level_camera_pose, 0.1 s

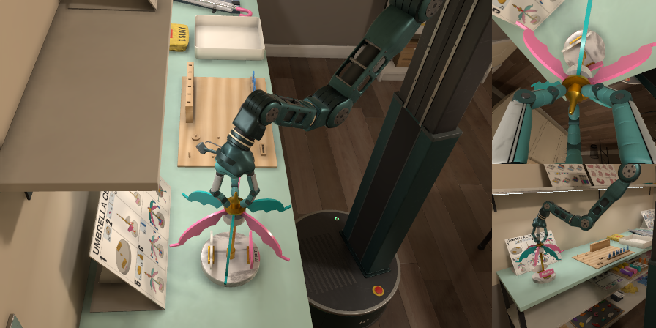R 39 904 743, 6 98 -20, 85 5 52, 29, tips 0 -23 152, 19 11 151, -20 11 152. Base. Camera 1183, 5 72 69, 100 -7 0
R510726436506598480585505552029t500500500i500500500m500500500 B500500500

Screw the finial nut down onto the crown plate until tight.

R510726436506598480585505552025t500503501i498499501m504498500
